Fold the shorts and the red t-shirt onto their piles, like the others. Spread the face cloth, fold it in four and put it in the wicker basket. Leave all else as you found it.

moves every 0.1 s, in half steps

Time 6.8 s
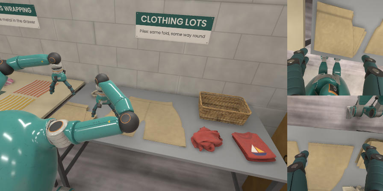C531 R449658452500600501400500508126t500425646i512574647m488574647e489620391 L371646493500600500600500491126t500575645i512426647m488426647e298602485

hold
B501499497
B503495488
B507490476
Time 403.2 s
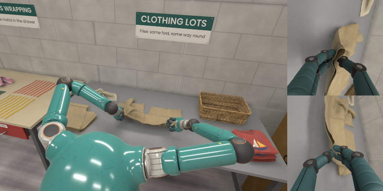C531 R551685466458558570516429569000t500494646i512502647m488505647e597624359 L470685485516573567517431571000t500507647i512494648m488495648e393616464

R500510487e499496493 L497510488
R499510488e498496495 L498510490
R499510488e500498496 L498510490
R499508488e497498497 L498510490
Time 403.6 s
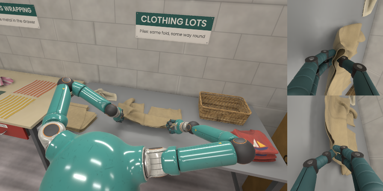C531 R550687463459558570516429569000t500494646i512502647m488505647e597623358 L469687483516573566516432571000t500507647i512494648m488495648e394617465

R499510488e498498495 L496512489
R498508490501498503500e498498495 L496510489
R498510490e497498497 L497510488499500502500
R500512487e498498495 L498512486
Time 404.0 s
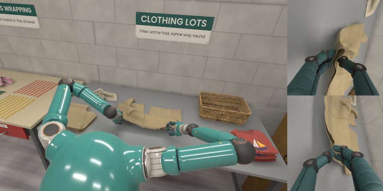C531 R550689461459558570517429569000t500494646i512502647m488505647e597622357 L469689480515573566517432571000t500507647i512494648m488495648e395618465

R496522476 L496522476
R492530465e518602442 L492530465498500499500
R493528466 L493528468
R494516471 L493524477497500501500
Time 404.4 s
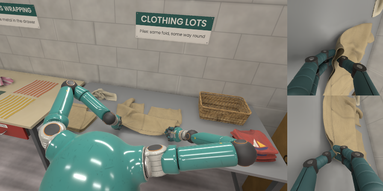C531 R548695455458558570517429568000t500494646i512502647m488505647e597623356 L467695474515574565517433572000t500507647i512494648m488495648e397623466

R499502484e517616433 L498500490
Re519620443
Re519620443 L500502500
Re518620442
Re518620442
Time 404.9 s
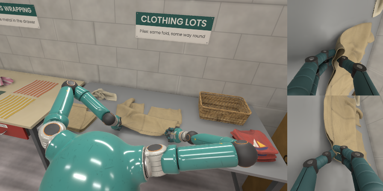C531 R548696454458558570517429569000t500494646i512502647m488505647e597622355 L467696473515574565517433572000t500507647i512494648m488495648e397623467

Re518620442
Re518620442
Re501504498
Re500504496
R500498500500500500500
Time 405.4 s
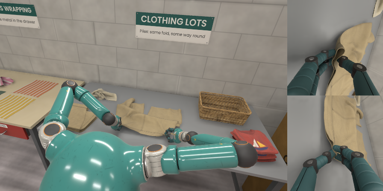C531 R548696454458558570517429569000t500494646i512502647m488505647e597623354 L467696473515574565517433572000t500507647i512494648m488495648e397623467

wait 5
Rt500526484i500480489m500480489 Lt500471482i500523488m500522488
Rt500515491i500491494m500490494 Lt500483489i500512492m500511492
Rt500495498i500509499m500508499 Lt500504496i500494497m500493497
Rt500482500i500518500m500518500 Lt500517499i500483499m500482499
